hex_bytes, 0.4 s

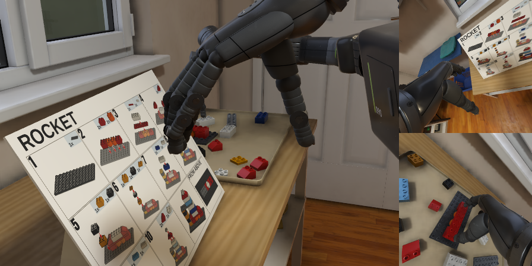R -43 328 1143, 11 99 -4, -91 12 39, 81, tips 15 -1 124, 24 95 126, 7 95 126, -10 40 66, -21 39 59. L 37 127 364, 0 100 0, 100 0 -10, 96, tips 15 12 123, 21 -106 124, 4 -106 125, -13 -107 122, -28 -104 102. Base. Camera 406, -1 32 95, 100 3 0

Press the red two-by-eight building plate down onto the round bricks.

89E77982F7FF819801275800800800800800800800800800800800800800800800800800800800800800000800800800800800800800800800800800800800800800800800800
